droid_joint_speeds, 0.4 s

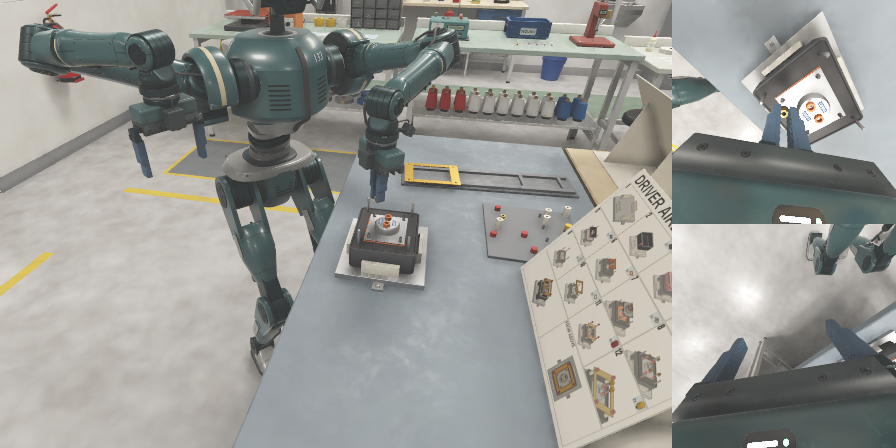R joints 40 115 -20 132 -60 94 -161, 250 -379 235, 0 0 -100, -18 98 0, 110. L joints 106 10 -105 86 -74 79 154, 456 -15 128, 0 0 -100, 99 -15 0, 10. Torso joints 381. Base. Camera 1060 -592 604, -66 50 -56, 60 80 1

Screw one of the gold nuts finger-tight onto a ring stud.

[0.00, 0.00, -0.01, 0.00, 0.00, 0.00, 0.00, 0.00, -0.05, -0.02, -0.04, 0.01, -0.05, -0.06, 0.02, 1.00, 0.000, 0.000, 0.000, 0.000]
